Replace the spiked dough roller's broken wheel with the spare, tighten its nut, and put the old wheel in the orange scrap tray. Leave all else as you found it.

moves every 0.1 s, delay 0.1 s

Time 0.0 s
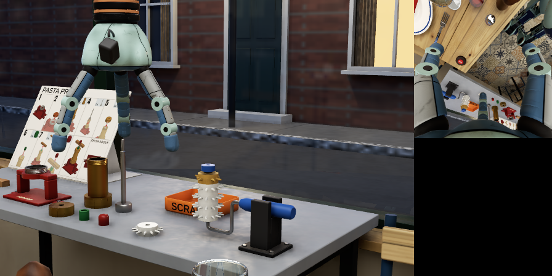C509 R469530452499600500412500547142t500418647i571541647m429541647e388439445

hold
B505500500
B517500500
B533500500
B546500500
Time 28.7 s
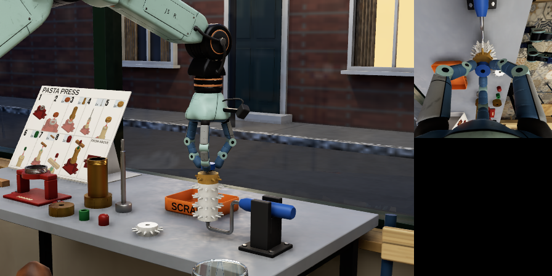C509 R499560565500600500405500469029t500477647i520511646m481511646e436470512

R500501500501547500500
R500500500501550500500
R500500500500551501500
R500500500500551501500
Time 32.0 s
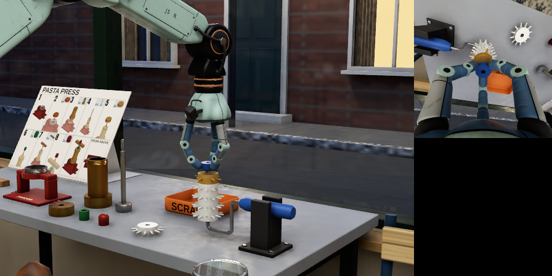C509 R499560565500600500431500572023t500481646i518510646m483510646e436471512

R499499500500447500500
R500499500500447500500
R500499500500448499500
R500499500500451499500
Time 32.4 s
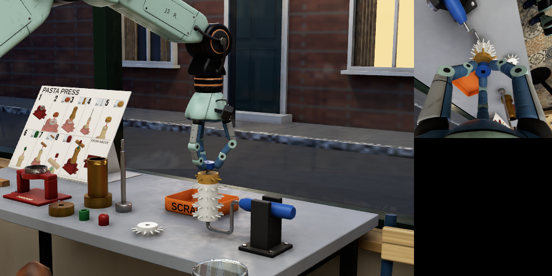C509 R499560565500600501400500490023t500481646i518510646m483510646e436470512

R500500500500469500500
R500500500i485492492m514491492
hold
hold
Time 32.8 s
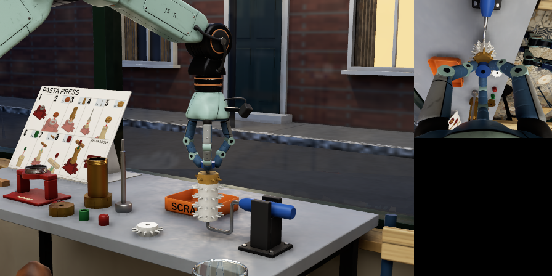C509 R499560565500600501411500454023t500481646i518510646m483510646e436470512

R498490501
R495482505500502500500
R482493516500507500500
R469511526500512500500
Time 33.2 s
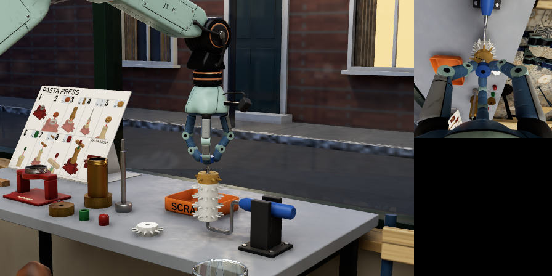C509 R498556566500600501410500456023t500480646i517510646m482509646e435469512

R462521533499515500500
R459522535500516500500
R458523535500516501500
R460523534500516501500
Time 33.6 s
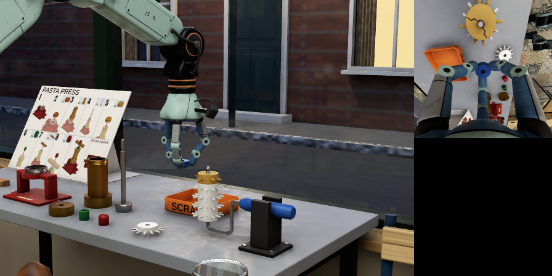C509 R483563579500600500403500475023t500480646i517510646m482509646e429470518

R466528530501516500500m515493493
R472534524501517500500
R483538514501515500500
R493540506501512500500
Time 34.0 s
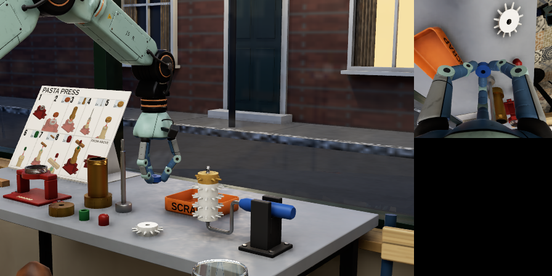C509 R468575592500600500400500500023t500481646i517510646m483510646e425476527

R498538501500511501500
R500533500500509500500
R501525500500505500500
R500517499
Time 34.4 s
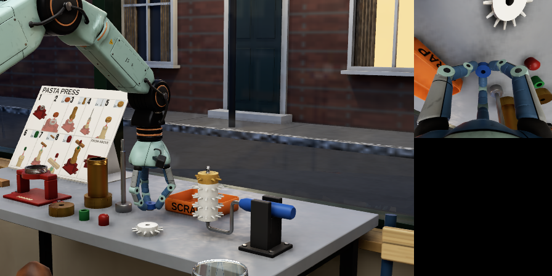C509 R466591594500600500401500517023t500481646i517510646m483510646e426484531

R500508499
hold
R500500500
hold
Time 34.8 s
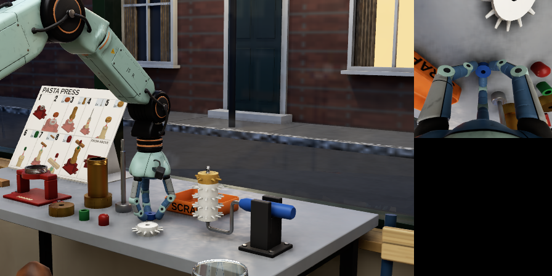C509 R466596594500600500402500518023t500481646i517510646m483510646e427486532

Rt500509496i489493495m511494495
Rt500503499i496498499m504498499
R500499500t500499500i501501500m499501500
R500498500t500497500i503501500m497502500
R500495500t500495500i504502500m496502500
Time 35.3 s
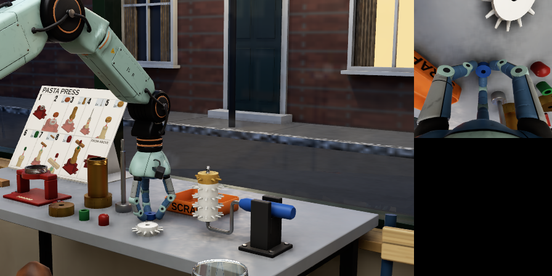C509 R466595594500600500402500518028t500479647i519511646m481511646e427486532

R500485500t500482500i515508500m485509500
R500474500t500478500i518510500m482511500
R500460500t500483500m485509500
R501449499500501500500
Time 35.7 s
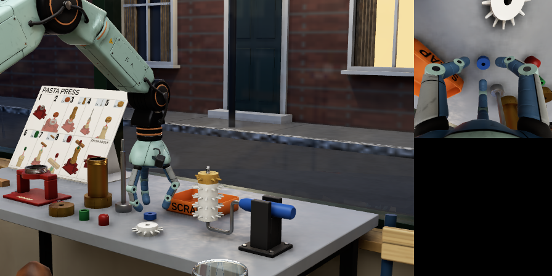C509 R466585594500600500402500518065t500458647i535520646m465520647e425480530

R508444494500503500500
R516446487500506500500
R528457477500511500500
R538469468500515500500
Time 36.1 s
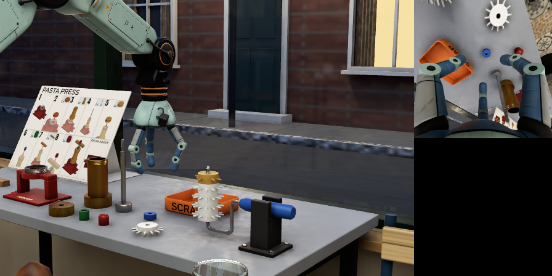C509 R473562588501600501404501528071t500456647i538522646m462522647e425470522

R544476463500517501500
R545479462499518501500
R544481462499517500500
R540486466500516500500
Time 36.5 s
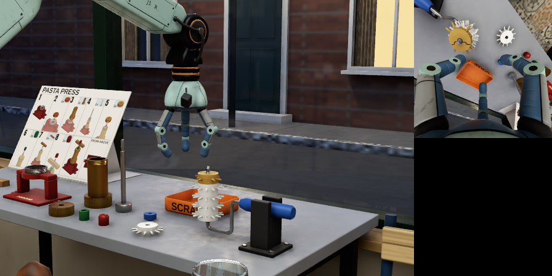C509 R491553572500600500414500551071t500456647i538522646m462522647e431468513

R527501477500513500500
R512515489499509499500
R503514497499504499500
hold
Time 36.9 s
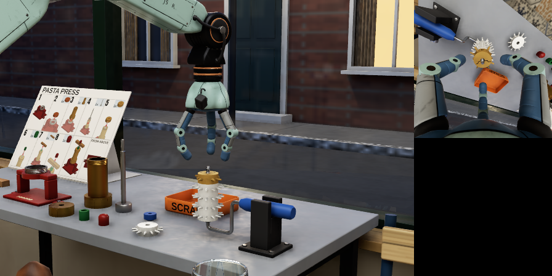C509 R499556565500600500422500563071t500456647i538522646m462522647e435469511

hold
hold
R500506501500507500500t500505500i496498500m504498500
R500513501500515500500
R500516500500516500500t500505500i496498500m504497500
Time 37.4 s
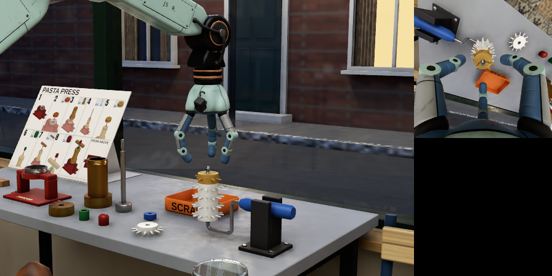C509 R499557565501600500425500566070t500457647i538521646m463522647e435469512

R500516500500513500500t500505500i496498500m504497500
R500513500500508500500t500505500i496498500m504497500
R500510500500504500500t500505500i496498500m505498500
R500507500t500505500i496498500m505498500
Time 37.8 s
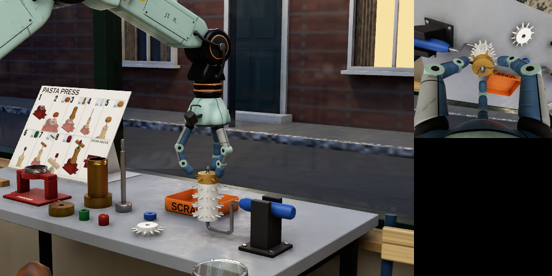C509 R499564565501600500440500580057t500465647i532519646m468518647e437472513

R500504500t500505500i496498500m505498500
Rt500505500i496498500m504497500
Rt500505500i496498500m504497500
Rt500505500i496498500m504497500
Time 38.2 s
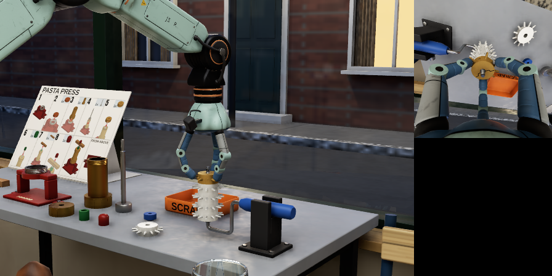C509 R499565565500600500440500580045t500471647i528516646m473515647e437472513

Rt500505500i496498500m504498500
Rt500505500i496498500m504497500
Rt500502499i500499500m501499499
R500499500t500506497i494496497m507495497
R500491500t500511495i487492495m514492494
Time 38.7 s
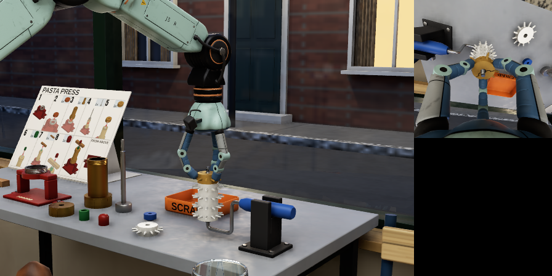C509 R499565565501600500440500580040t500474647i525515647m476514647e437472513

R500481500t500514494i483490492m517490492
R499475500i484491493
R500475502
R500477507501501500500
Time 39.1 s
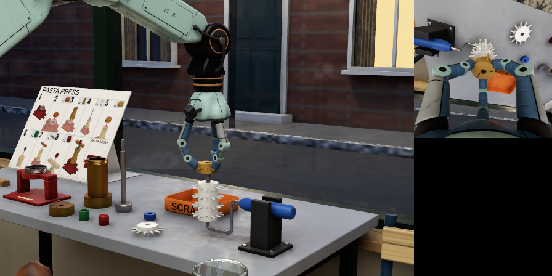C509 R499557565501600500440500580037t500475646i524514646m477513646e435469512

R499483515501502500500
R496502529502503499500
R496522541503505498500
R495532548504506497500
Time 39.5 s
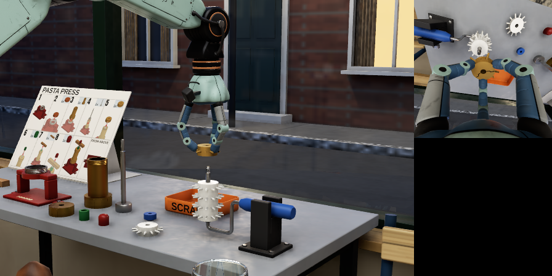C509 R498554575502600502443499582037t500475646i524514646m477513646e436474517

R495533549505506497500
R495533549505506498500
R495532549505506498500
R495531547505506497500
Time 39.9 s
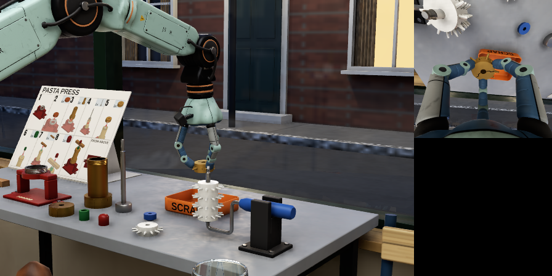C509 R496568596506600507451496587037t500475646i524514646m477513646e437491528

R496529543504506497500
R497525531504504498500
R498520519503503499500
R500511509
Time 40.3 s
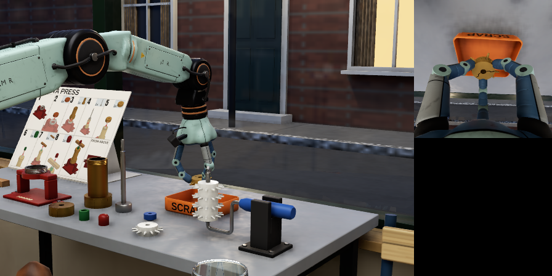C509 R494580612509599512457493590037t500475646i524514646m477513646e437509535

hold
R500500501
hold
hold
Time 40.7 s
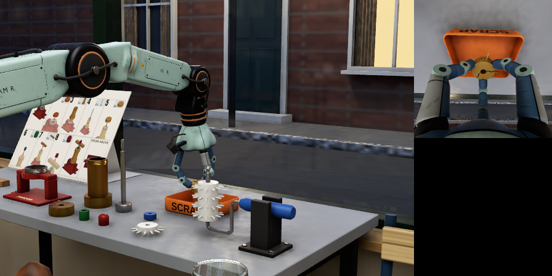C509 R494581613510599512458493591037t500475646i524514646m477513646e437511536

hold
R501513500
R501526501
R501528501
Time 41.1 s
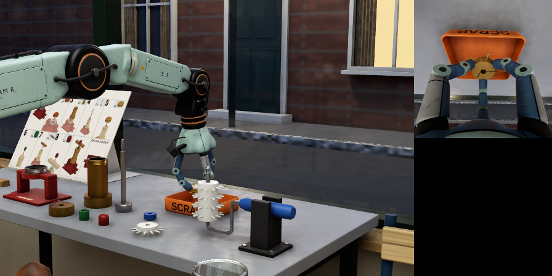C509 R495585613510599512458493591037t500475646i524514646m477513646e438512536

R500520501
R500511500
R500504500
hold
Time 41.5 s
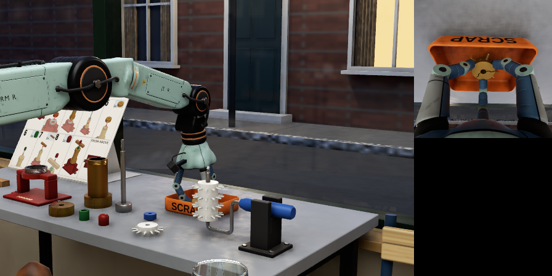C509 R495593614510599512458493590037t500475646i524514646m477513646e438518537

hold
R500499500t500509497i489493496m512492495
R500498500t500503499i496498499m504497499
R500498500t500499500i501501500m499501500
R500496500t500497500i503502500m497502500
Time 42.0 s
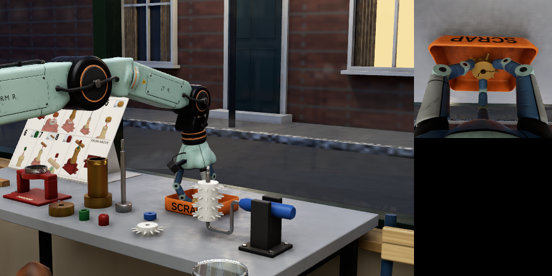C509 R495592614510599513458493590037t500475646i524514646m477513646e438517537

R500487500t500495500i504502500m496503500
R500478499t500491500i507503500m494503500
R498475496t500493500i504502500
R494478490499500501500t500496500i502501500
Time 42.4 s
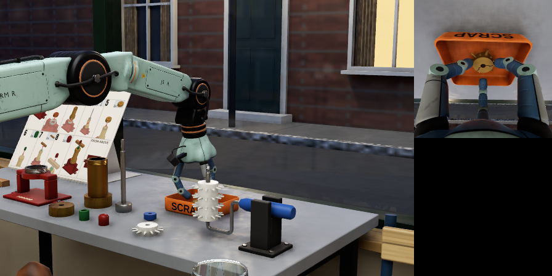C509 R495587614510599513458493590047t500469646i528517646m473516647e438514536

R486487478498500502500
R478497465497501502500
R473501457496501503500
R471502453496500503500
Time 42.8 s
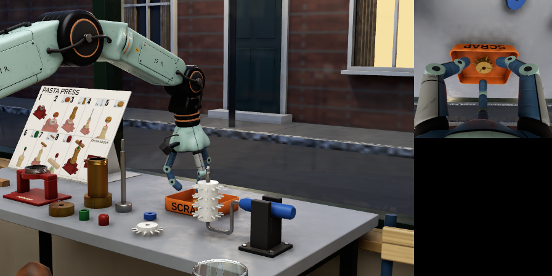C509 R489581605508599511459494591054t500465646i530518646m469518647e434493532

R471502451495500503500
R470502451495500504500
R471503453495500504500
R473503456495501503500
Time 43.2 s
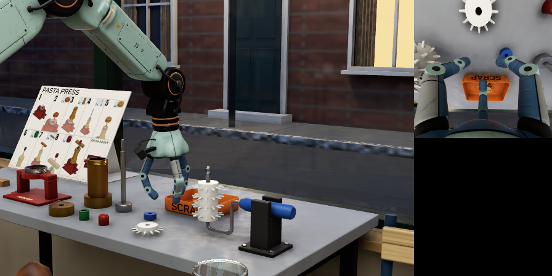C509 R476582584504600505459497591054t500465646i530518646m469518647e428474523

R479505465496501503500
R487508478497500502500
R494507489
hold
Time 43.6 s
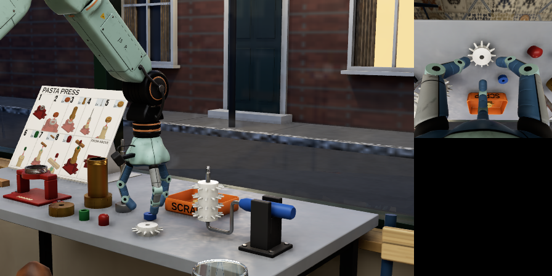C509 R466585568501600501460500592054t500465646i530518646m469518647e424466517

hold
R500507499500491500500
R501514498500482500500
R501518498500483500500
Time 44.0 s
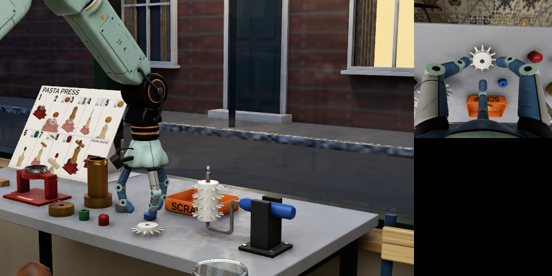C509 R466586568501600500455500589054t500465646i530518646m469518647e425466517

R501517499500487500500
R500513500500493500500
R500509500
R500505500
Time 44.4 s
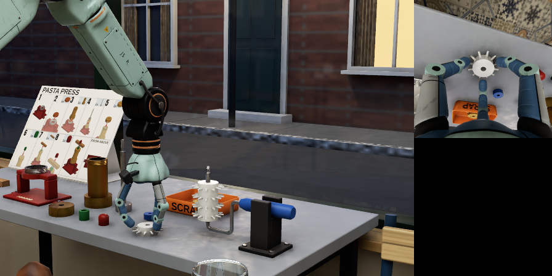C509 R467593567500600500438500579054t500465646i530518646m469518647e427470520

R500501500500500500500
hold
hold
R500501500t500505500i496498500m505498500
R500502500
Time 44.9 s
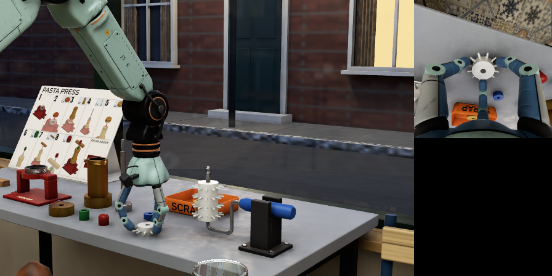C509 R467594567500600500438500579054t500465646i530518646m469518647e427470520

Rm505497500
Rt500505500i497498500m504497500
Ri497498500m504497500
Rt500505500i497498500m505497500
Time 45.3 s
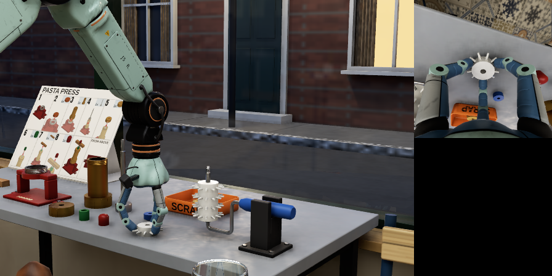C509 R467594567500600500438500579042t500472646i526515646m475514647e427471520

R500498500t500505500i497498500m505497500
R500486500t500501500i499499500m502499499
R500472500t500505497i493496497m508495496
R502457500t500510495i486492494m514491493
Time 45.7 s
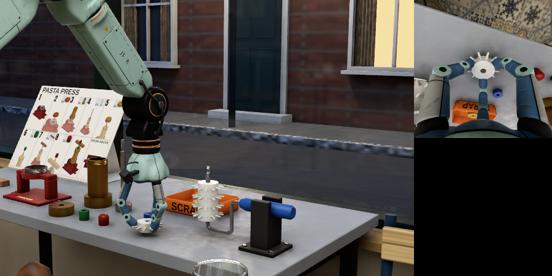C509 R467590567500600500438500579040t500473647i525515647m476514647e426469519

R506447500t500514494i483490492m517490491
R519446499t500513495i484491493m516490492
R533452498
R544458498
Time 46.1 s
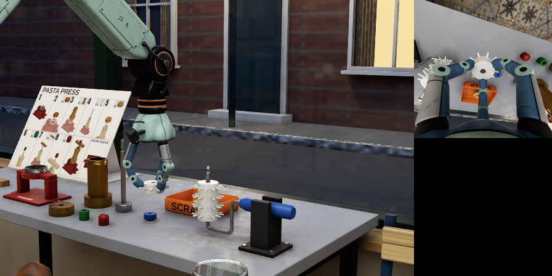C509 R472568567501600501438500579037t500474646i524514646m478513646e422461512

R550464497
R551467497
R548472497
R532493498
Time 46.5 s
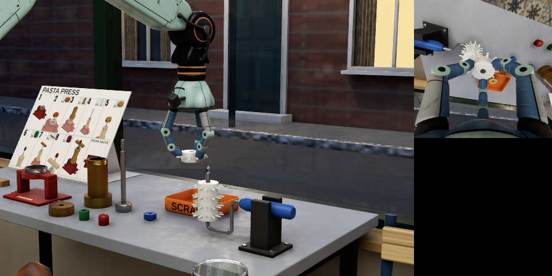C509 R495551565500600500438500579037t500474646i524514646m478513646e432466510

R516512499
R505513500
R501505500
hold
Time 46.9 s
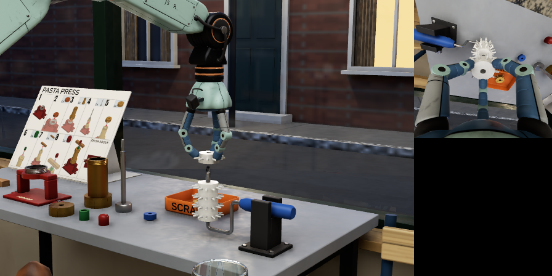C509 R499555565500600500438500579037t500474646i524514646m478513646e435469511

hold
R500503501
R499506501
R499509500
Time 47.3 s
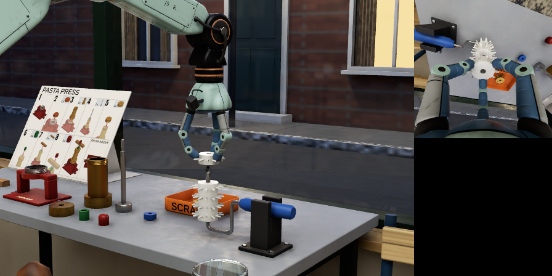C509 R499556565500600500438500579037t500474646i524514646m478513646e435469512

R500510500
R500510500
R500509500
R500507500
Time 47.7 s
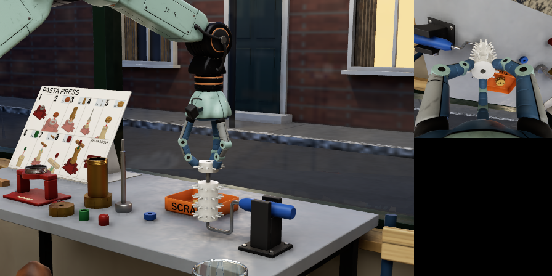C509 R499560565500600500438500579037t500474646i524514646m478513646e436471512

R500504500
R500502500
R500501500
hold
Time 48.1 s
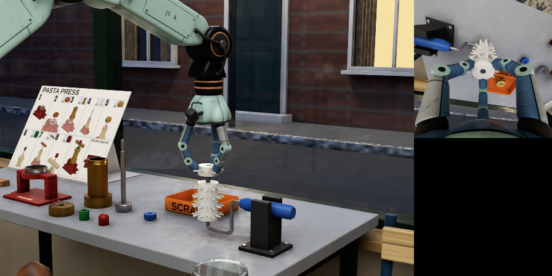C509 R499561565500600500438500579037t500474646i524514646m478513646e436471512

hold
R500505500
R500509500
R500509500
R500507500
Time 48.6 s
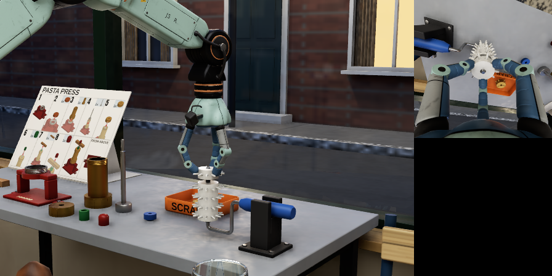C509 R499564565500600500438500579037t500474646i524514646m478513646e437472513

R500504500
R500502500
R500501500
Rm515490493
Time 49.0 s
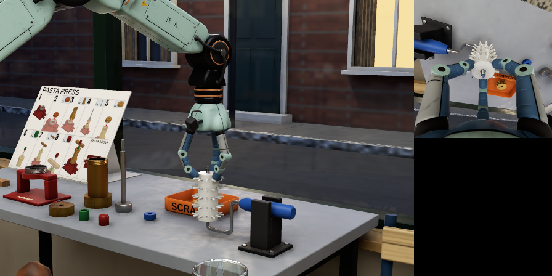C509 R499565565500600500438500579037t500474646i524514646m478513646e437472513

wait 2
Rt500506498i492496497m508495497
R500500500t500501500i499500500m501500500
R500498500t500498500i502501500m498501500
R500495500t500496500i504502500m497502500
R500486500t500490500i508505500m491505500
R499476501500499500500t500489500i508505500m490505500
